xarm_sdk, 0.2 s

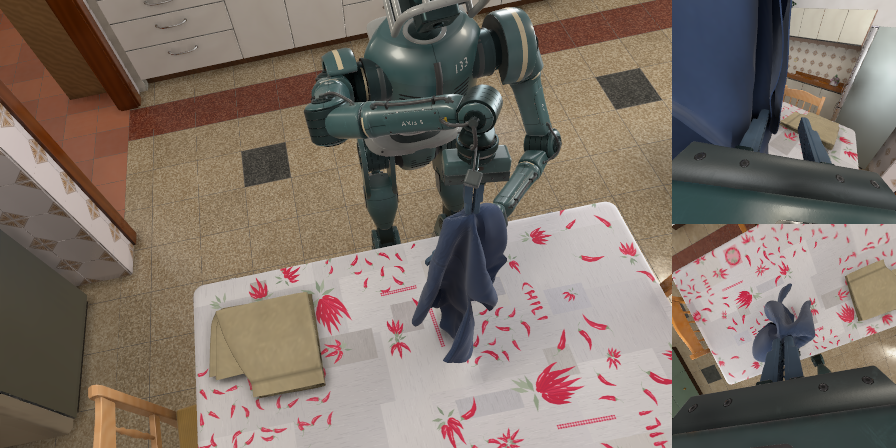R 518 -64 565, 26 -5 -96, -22 -98 -1, 4. L 470 -95 228, 46 -89 2, -89 -46 -1, 42. Base. Camera 997 -340 1404, -52 2 -85, 22 97 -11
right.set_servo_cartesian([517.6, -63.5, 565.1, -179.2, -15.5, -12.8])
right.set_gripper_position(32)
left.set_servo_cartesian([470.2, -95.4, 228.2, -34.6, -88.9, 152.1])
left.set_gripper_position(324)
base.move(0.0, 0.0, 0.0)

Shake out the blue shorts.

right.set_servo_cartesian([517.2, -63.6, 566.0, -179.3, -15.6, -12.7])
right.set_gripper_position(0)
left.set_servo_cartesian([470.7, -95.7, 228.3, -35.1, -88.8, 152.6])
